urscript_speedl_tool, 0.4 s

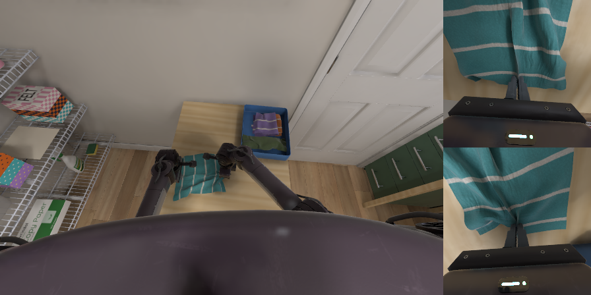R 20 815 312, 0 100 0, 15 0 99, 3. L -202 815 294, 1 100 0, -5 0 -100, 3. Base. Camera 1589, 0 87 49, 100 0 0

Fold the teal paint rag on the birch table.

speedl(in_tool([0.000, 0.003, -0.012, -0.01, 0.01, 0.00]), a=5) # right
rq_move(255) # right
speedl(in_tool([0.000, -0.002, -0.011, 0.01, 0.00, 0.00]), a=5) # left
rq_move(255) # left
set_base([0.000, 0.000, 0.000])
